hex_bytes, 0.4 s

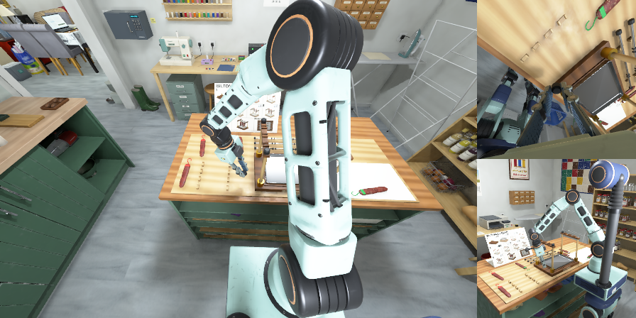R 19 579 423, 36 93 1, 45 -18 87, 22. Base. Camera 717, 0 76 65, 100 0 0

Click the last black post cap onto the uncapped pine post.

6B0A133626BD718BDCFFF800800800
